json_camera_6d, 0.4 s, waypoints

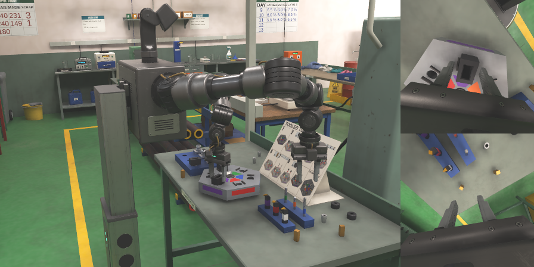R 369 152 1342, 3 96 27, 100 -2 -3, 44. L 79 196 1746, 3 96 26, -77 -15 62, 56. Base. Camera 751, -2 -96 -27
{"right": {"position": [0.369, 0.152, 1.342], "rotation": [0.021, -0.274, 0.962, 0.999, -0.020, -0.028], "gripper": 0.044}, "left": {"position": [0.079, 0.196, 1.746], "rotation": [-0.639, 0.219, -0.737, -0.769, -0.148, 0.622], "gripper": 0.056}, "base": [0.000, 0.000, 0.000]}

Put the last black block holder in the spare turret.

{"right": {"position": [0.369, 0.152, 1.342], "rotation": [0.021, -0.274, 0.962, 0.999, -0.020, -0.028], "gripper": 0.044}, "left": {"position": [0.062, 0.141, 1.776], "rotation": [-0.696, 0.208, -0.687, -0.717, -0.164, 0.677], "gripper": 0.056}, "base": [0.000, 0.000, 0.000]}
